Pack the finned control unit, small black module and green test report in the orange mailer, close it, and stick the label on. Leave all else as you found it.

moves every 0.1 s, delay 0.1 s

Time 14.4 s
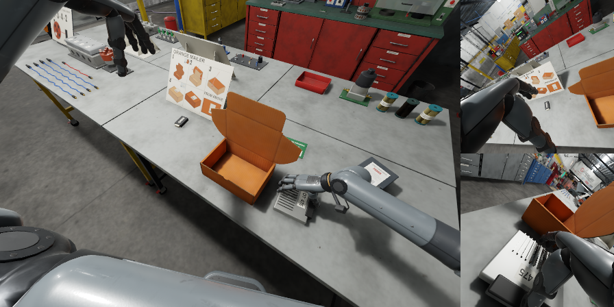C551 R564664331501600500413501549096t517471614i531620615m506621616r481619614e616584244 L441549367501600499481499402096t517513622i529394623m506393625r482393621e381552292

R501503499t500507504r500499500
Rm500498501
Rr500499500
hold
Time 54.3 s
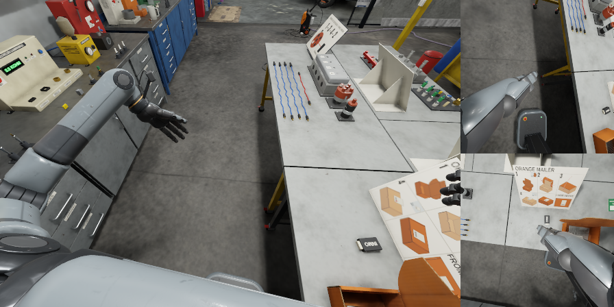C552 R587560305439556556554581477029t557603574i533643596m506653601r478644597e621557207 L454610360565545438495422438029t558397574i533357597m506347602r478356597e389584289

B499500475
L502500501 B500500465
R503501501 B500500457
B500500449
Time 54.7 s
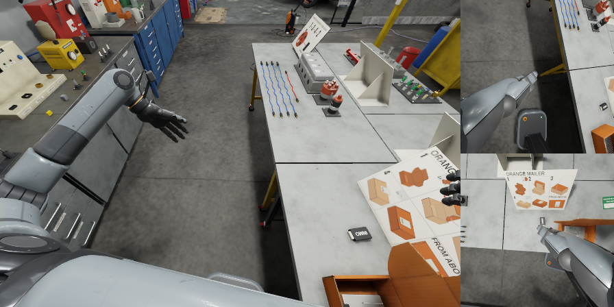C551 R587559305439556557554581478029t557603574i533643596m506653601r478644597e621557210 L454610360565545439495422437029t558397574i533357597m506347602r478356597e388584288

B500500442
L501499498 B500500435
B500500429
B500500424
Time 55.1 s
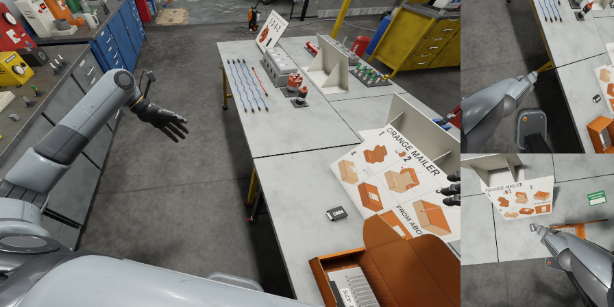C551 R587559305439556557554581478029t557603574i533643596m506653601r478644597e621557207 L455610360565545439495422437029t558397574i533357597m506347602r478356597e389584290

R501500500 B500500420
B500500419
B500500417
L500499499 B500500418
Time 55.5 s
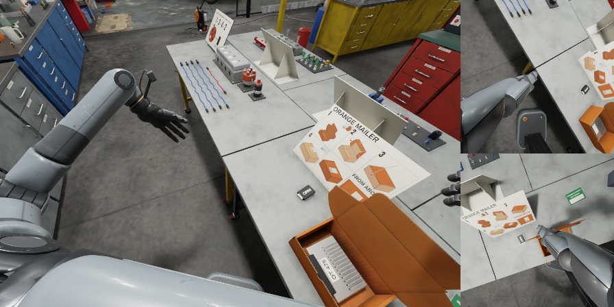C551 R587559305439556557554581478029t557603574i533643596m506653601r478644597e621557207 L455610360565545439495422437029t558397574i533357597m506347602r478356597e389584290

B500500418
B500500421
B500500426
B500500430
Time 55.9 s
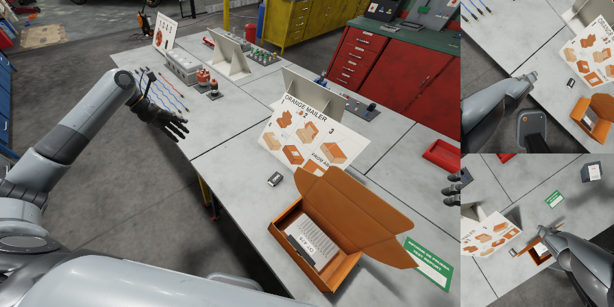C551 R587559305439556557554581478029t557603574i533643596m506653601r478644597e621557211 L455610360565545439495422437029t558397574i533357597m506347602r478356597e387584287

B500500436
B500500444
B500500451
R499500500 B500500459
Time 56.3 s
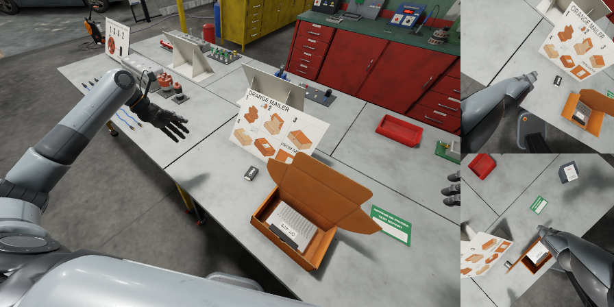C551 R587559305439556557554581478029t557603574i533643596m506653601r478644597e621557210 L455610360564545439495422437029t558397574i533357597m506347602r478356597e388584288

L498500500 B500500468
B500500478
R498500501 B500500489
L498500499
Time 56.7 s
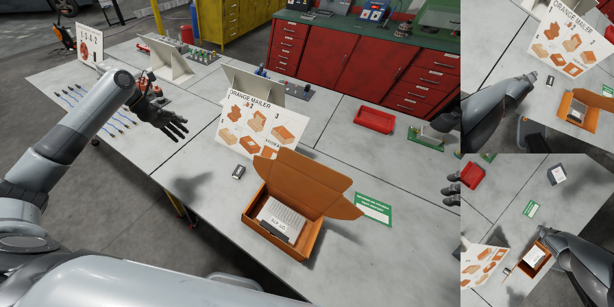C551 R587559305439556557554581478029t557603574i533643596m506653601r478644597e621557208 L454609360564546439495422437029t558397574i533357597m506347602r478356597e388584290

hold
L499500500
hold
hold
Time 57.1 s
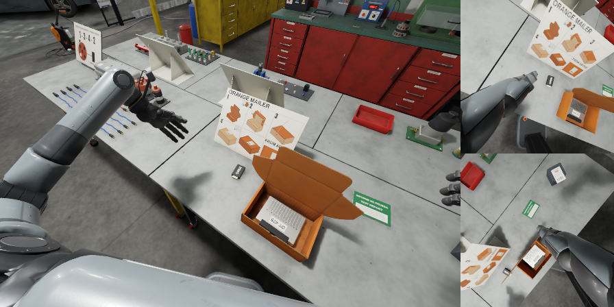C551 R587559305439556557554581478029t557603574i533643596m506653601r478644597e621557207 L454610360565545439495422437029t558397574i533357597m506347602r478356597e389584290

hold
Lt509506503i500504504m500502502
Lt521528518i498514514m500511510r501505505
Lt516557536i497523520m500526518r502516514
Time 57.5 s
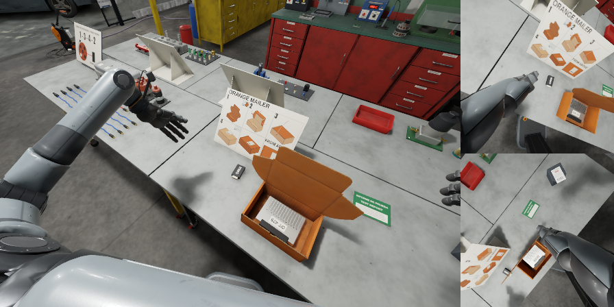C551 R587559305439556557554581478029t557603574i533643596m506653601r478644597e621557207 L454609360565545439495422437030t563400575i533360599m506349603r478356597e389584290

Lt485581545i497529520m500529516r502522517
Lt441589531m500527511r503527516
Lt448560514i499513506m500518506r502517509
Lt465529500m500513503r501514506
